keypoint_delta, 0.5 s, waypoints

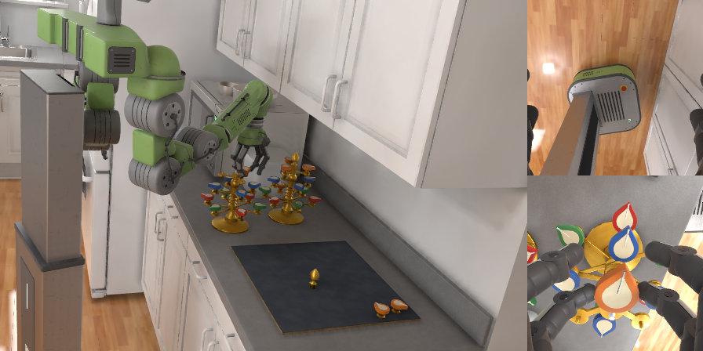R 35 656 1814, 0 100 -1, -83 0 -56, 46, tips 18 -31 147, 18 31 147, -18 25 147, -18 -23 145. L -568 766 2068, 0 100 0, 92 0 39, 126, tips 18 74 147, 18 -74 147, -18 -74 147, -18 74 147. Base. Camera 893, 4 35 94, 99 -13 0

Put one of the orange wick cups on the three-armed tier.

R495497508495500507506501493t500500500i500500500m500483495r500516495 L500500500501499499501499499 B500500500
